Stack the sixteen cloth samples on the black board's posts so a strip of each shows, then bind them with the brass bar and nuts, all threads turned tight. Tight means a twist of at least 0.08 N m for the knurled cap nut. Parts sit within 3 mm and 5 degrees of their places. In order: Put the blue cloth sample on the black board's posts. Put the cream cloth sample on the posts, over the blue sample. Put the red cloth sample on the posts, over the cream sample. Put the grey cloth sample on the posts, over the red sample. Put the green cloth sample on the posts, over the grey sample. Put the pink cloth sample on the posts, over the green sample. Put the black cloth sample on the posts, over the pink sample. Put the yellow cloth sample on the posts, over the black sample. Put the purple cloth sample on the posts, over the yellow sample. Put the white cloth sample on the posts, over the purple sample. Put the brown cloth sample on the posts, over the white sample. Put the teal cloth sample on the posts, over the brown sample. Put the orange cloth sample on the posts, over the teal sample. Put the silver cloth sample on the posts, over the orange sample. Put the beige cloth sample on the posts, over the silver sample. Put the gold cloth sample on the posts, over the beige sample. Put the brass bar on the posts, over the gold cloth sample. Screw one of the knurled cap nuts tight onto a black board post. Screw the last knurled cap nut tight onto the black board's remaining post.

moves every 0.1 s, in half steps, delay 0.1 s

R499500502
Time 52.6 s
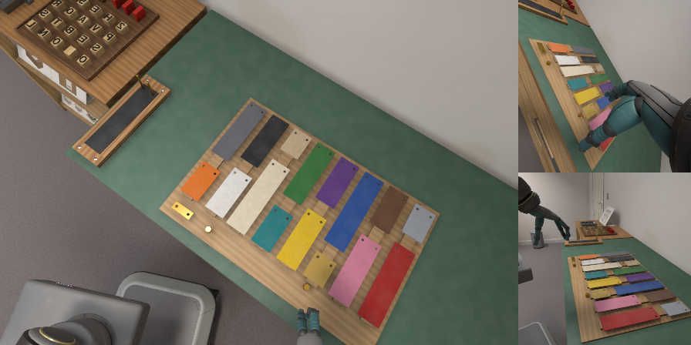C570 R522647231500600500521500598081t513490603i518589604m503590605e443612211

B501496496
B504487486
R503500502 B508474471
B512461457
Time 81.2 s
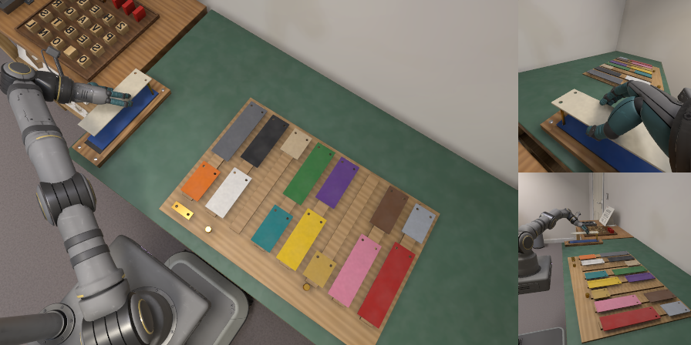C570 R416689375535579550588490454049t513509604i518564605m503574605e415655294

hold
R502504497
R502508497
R503510499
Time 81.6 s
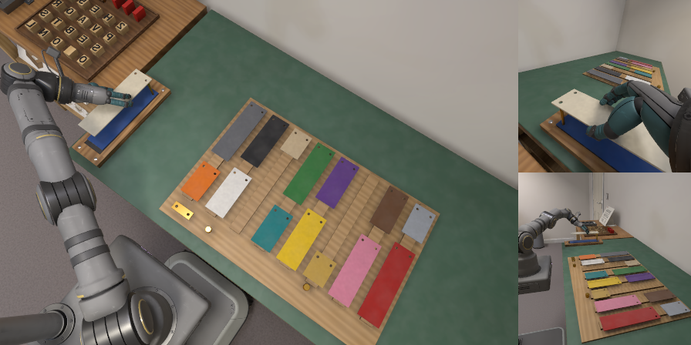C570 R416689375535579550588490454049t513509604i518564605m503574605e415655294

R503510499
R503508499
R503504499
R502502501
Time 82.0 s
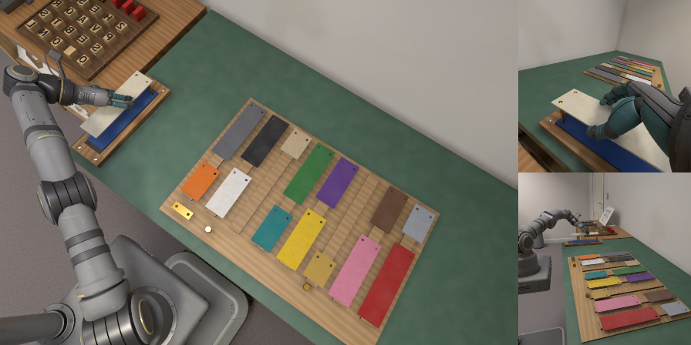C570 R416691375535579550588490454049t513509604i518564605m503574605e415655295

R500502500
R499500497
R500500496
R505500496
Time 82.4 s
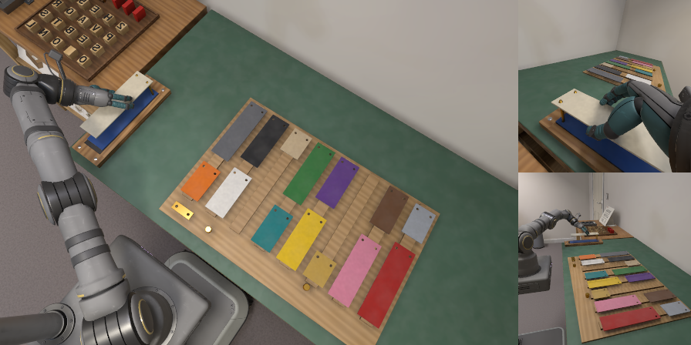C570 R416692375535579550588490454049t513509604i518564605m503574605e415655295

hold
R504502498
R500502500
hold
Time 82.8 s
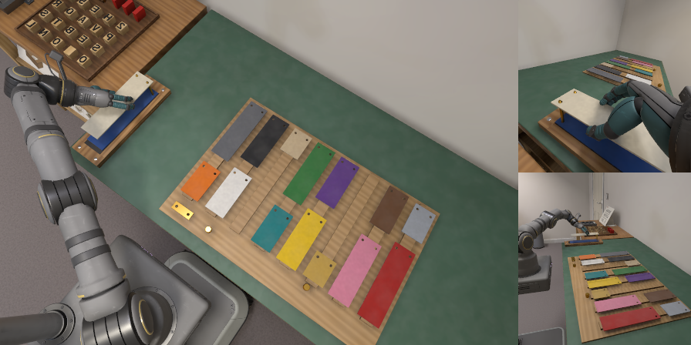C570 R416692375535579550588490454049t513509604i518564605m503574605e416655295

hold
hold
hold
R503514499502500501500
R503530499
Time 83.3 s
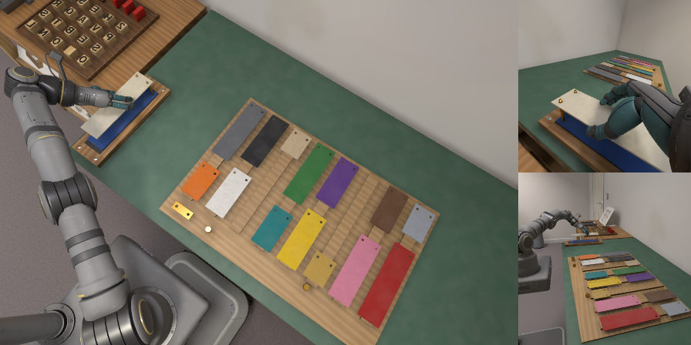C570 R416692375535579550588490454048t513509604i518564605m503574605e415655295

R503544499
R503550499
R503548499
R503540499
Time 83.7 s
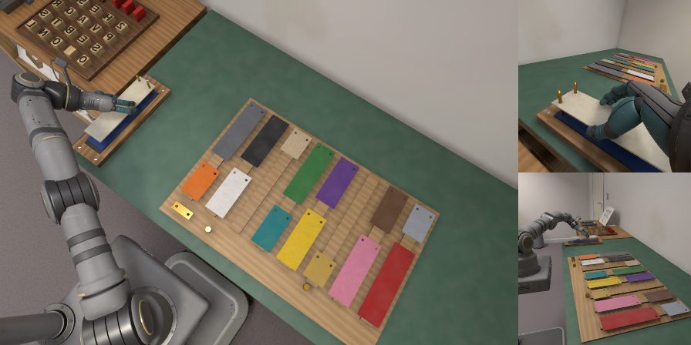C570 R416699375535579550588490454048t513509604i518564605m503574605e416657295

R501524498
hold
hold
hold
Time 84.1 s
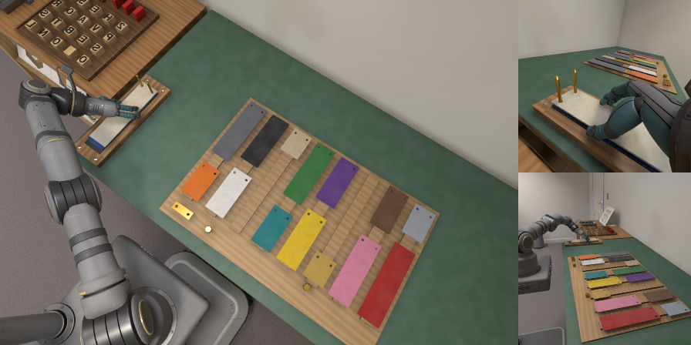C570 R416704375535579551588490454048t513509604i518564605m503574605e416660296

Rt499505500m501494500
Rt500502500m500498500
Rt500499500i500501500m500501500
Rt500499500i500502500m500501500
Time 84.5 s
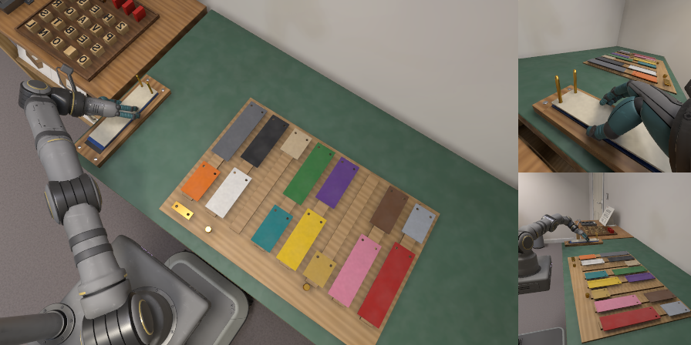C570 R416704375535579550588490454049t513508604i518564605m503575605e416660296

Rt500498500i500503500m500502500
Rt500497500i500503500m500502500
Rt500494500i500507500m500505500
Rt500494500i500511500m500506500
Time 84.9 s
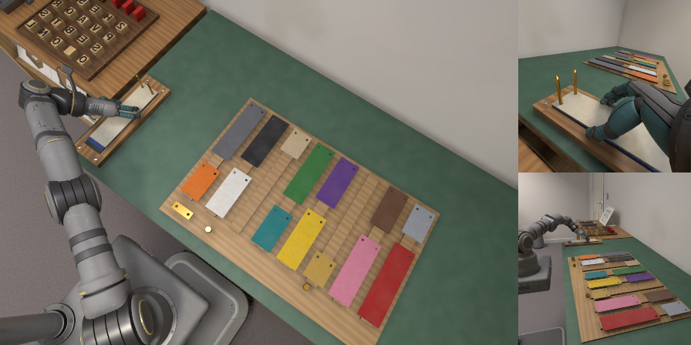C570 R416704375535579550588490454054t513506604i518567605m503577605e416660296

Rm500503500
Rm500499500
R504496498m501497500
R507478497
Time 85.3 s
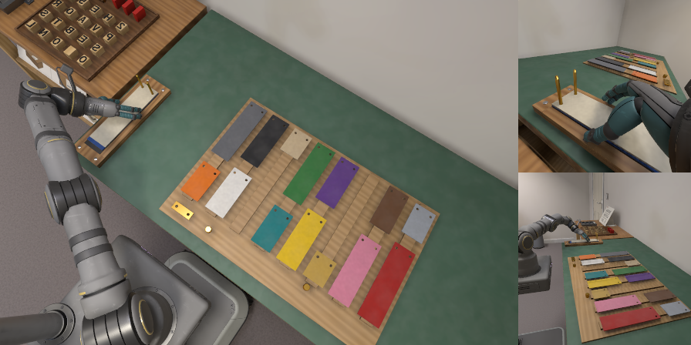C570 R416704375535579550588490454066t513501605i518578605m503581605e416660296

R513460494
R533450481m500499500
R556454467503500499500
R580466451
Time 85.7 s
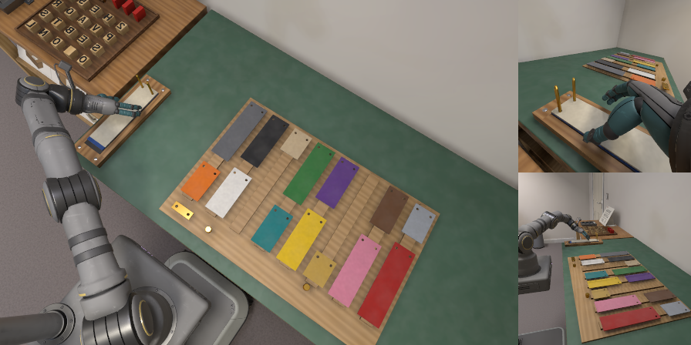C570 R418699374535579551588490454066t513500604i518578605m504579605e419653295

R599482439504500498500e572384464
R612496430504500498500
R616504426504500498500
R616508426504502498500
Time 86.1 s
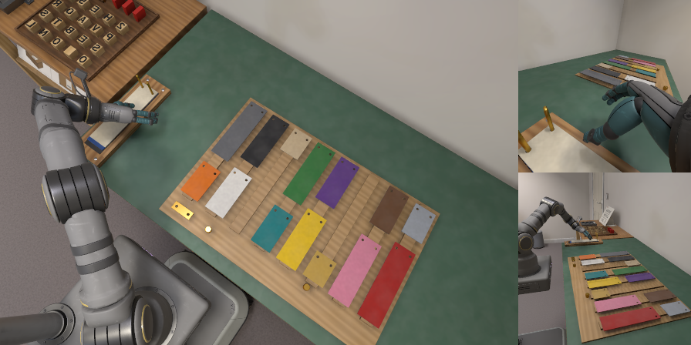C570 R433695365535577553589491455066t513500604i518578605m504578605e431632290

R615510428
R614510430502502497500
R616508431504500498500
R615508428504500498500
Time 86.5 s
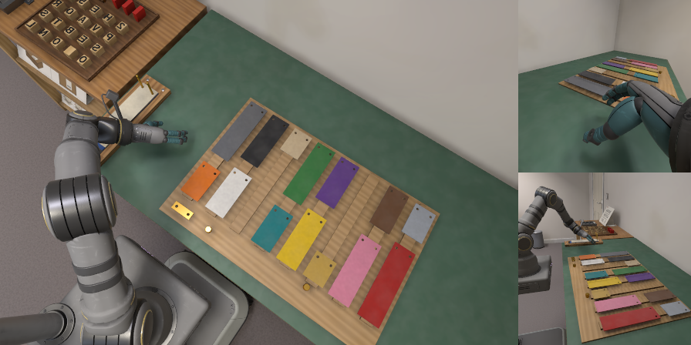C570 R455697351537575555588490454066t513500604i518578605m504578605e442617278

R615508428504500498500
R615508428
R614508430504500498500
R614508430504500498500
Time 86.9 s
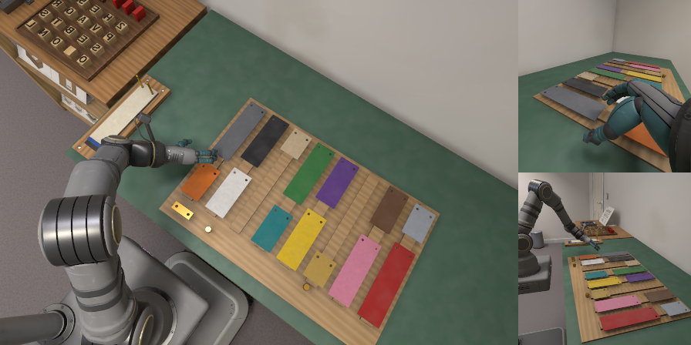C570 R473698340537573557589490455066t513500604i518578605m504578605e446612271

R614508430504500498500
R614510430504500498500
R614510430504500498500
R605512433504500498500
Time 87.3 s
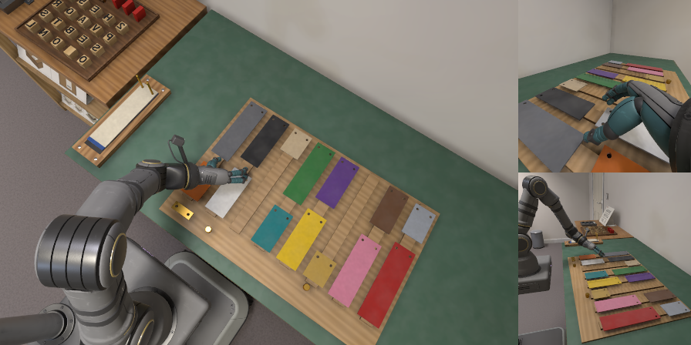C570 R493700328538571559589490455066t513500604i518578605m504578605e450608263

R593514442504500498500
R566512459
R538508477
hold
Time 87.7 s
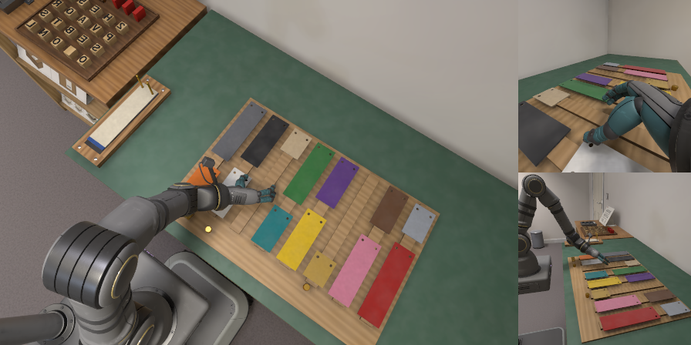C570 R509702318539569561589490455066t513500604i518578605m504578605e454608260

hold
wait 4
R501500503
hold
hold
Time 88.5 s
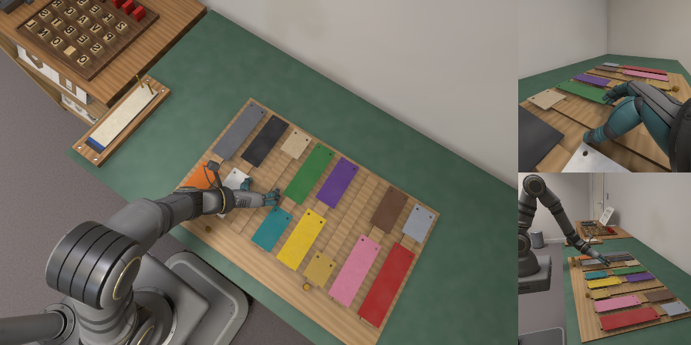C570 R511702317539569561588490454066t513500604i518578605m504578605e454608261

hold
hold
B500495500
B500486500
B500475500
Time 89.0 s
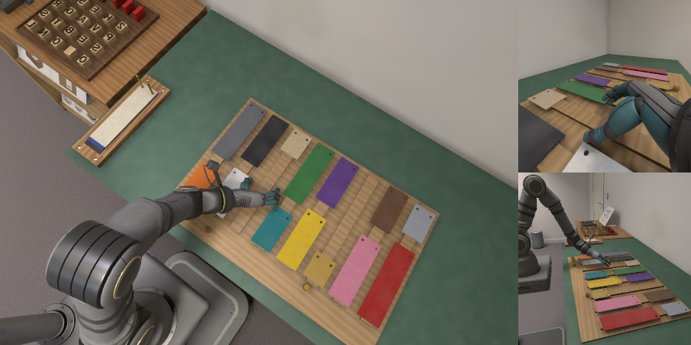C570 R511702317539569561588490454066t513500604i518578605m504578605e455608260

B500465500
B500456501
B500448501
B500441501
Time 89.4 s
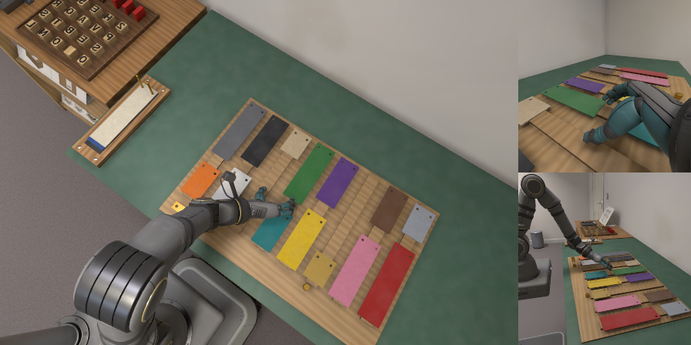C570 R522702309539569561588490454066t513500604i518578605m504578605e466608252

B500435500
B500431500
B500429501
B500429501
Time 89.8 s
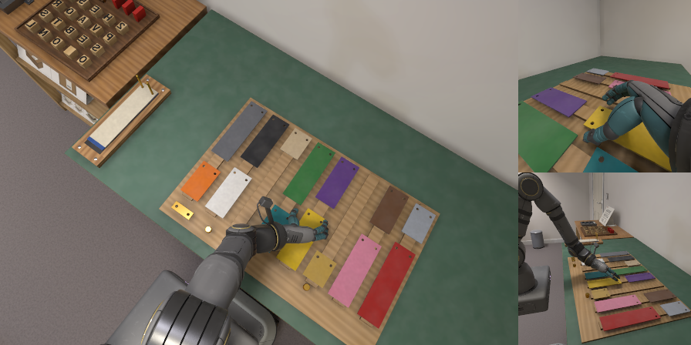C570 R543702293539569561589490455066t513500604i518578605m504578605e487608237

B500429501
B500432501
B500436501
B500442500
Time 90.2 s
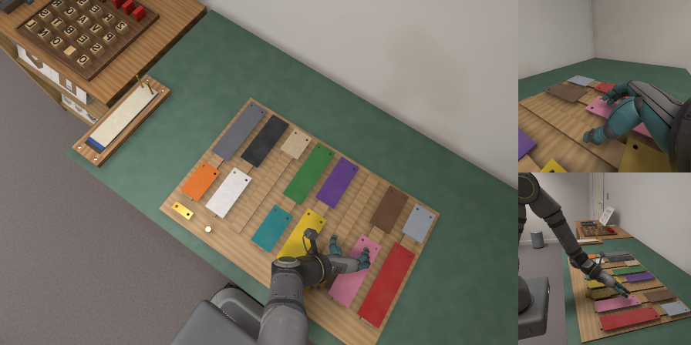C570 R570702274539569561589490455066t513500604i518578605m504578605e516608216

B500449500
B500457500
B500467501
B500477500
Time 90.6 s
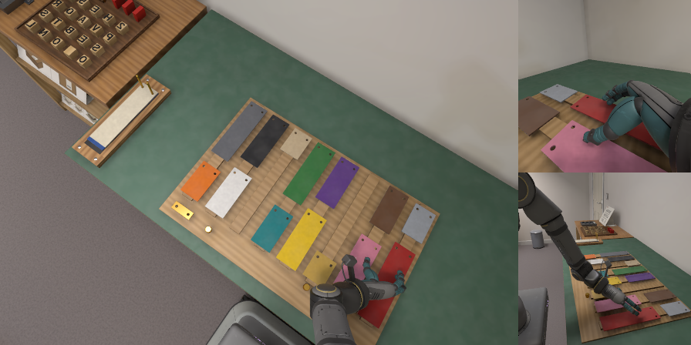C570 R585702264539569561589490455066t513500604i518578605m504578605e528608207

B500487500
hold
hold
hold
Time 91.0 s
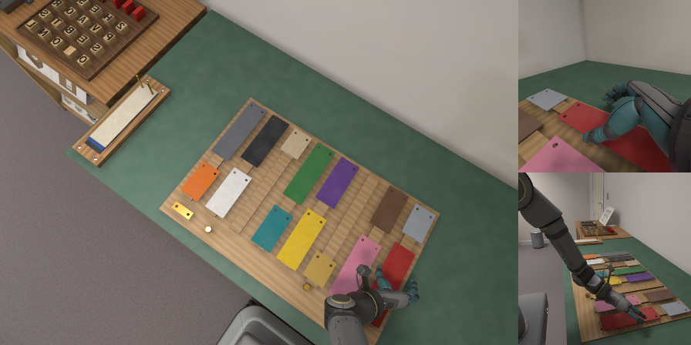C570 R590702260539569561589490455066t513500604i518578605m504578605e533608204

hold
hold
R501508498500502500500
R499516497
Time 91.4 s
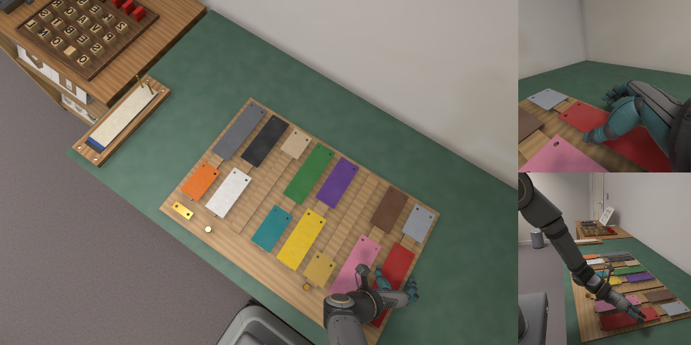C570 R590702260539569561589490455066t513500604i518578605m504578605e534608204

R499522497500502500500
R500522500500502500500
R500520500
R502516501
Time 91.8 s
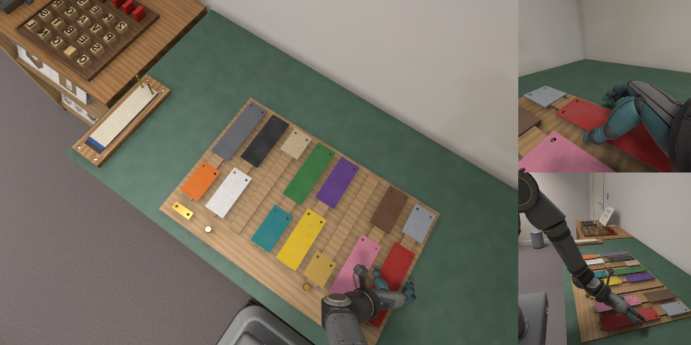C570 R589706260540569561588490454066t513500604i518578605m504578605e535609207

hold
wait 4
R501500498
hold
hold
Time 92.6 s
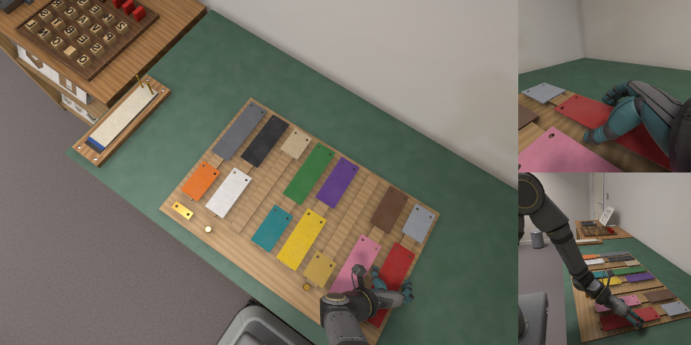C570 R590708260540569561588490454066t513500604i518578605m504578605e535610208

hold
Rt500503500i500497500m500498500
Rt500508500i500492500m500492500
Rt500512500i500488500m500488500
Rt500512500i500488500m500488500
Rt500501500i500501500m500500499
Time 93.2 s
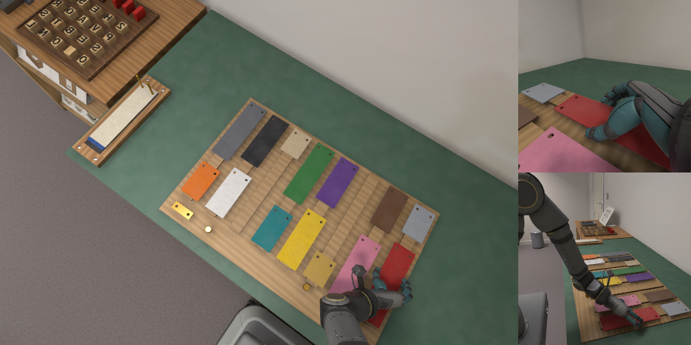C570 R590708260540569561588490454052t513506605i518568605m504572606e535610208

Rt500505500i500502500m500499499
R501496498t500507500i500501500m500498499
R501478498t500508500i500497500m500495500
R501454498
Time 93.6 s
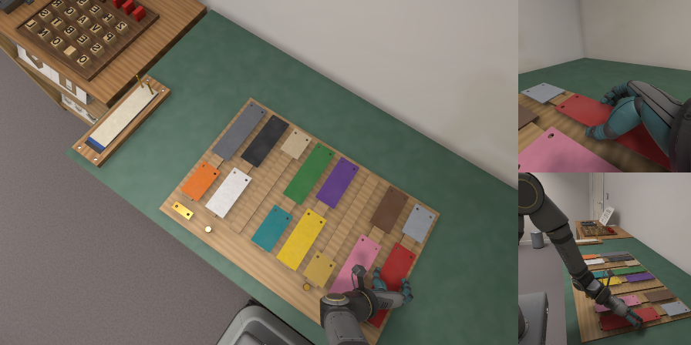C570 R590707260540569561588490454051t513508605i518567605m503574605e535610207

R502422501i500497500m500493500
R502396501497500501500m500493499
R495378504t499507500
R486374508
